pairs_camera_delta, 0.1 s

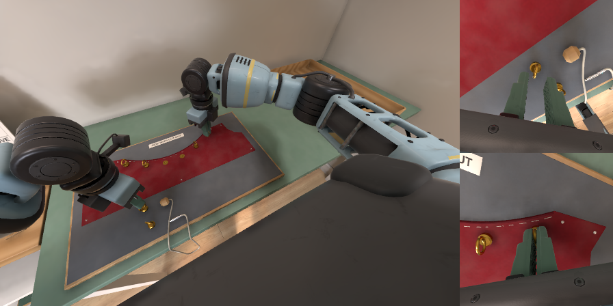R -86 -80 574, -1 60 80, 47 -71 53, 4. L -235 119 376, 0 59 81, 94 28 -21, 21. Base. Camera 448, 0 -60 -80

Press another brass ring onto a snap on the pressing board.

R: position x=+1 y=+5 z=+7 rotation rx=-0.4 ry=+0.3 rz=-0.3 grip=-4 | L: position x=-1 y=+3 z=+7 rotation rx=-0.1 ry=+0.0 rz=-0.1 | base forward=+0 left=+0 turn_left=+0.0
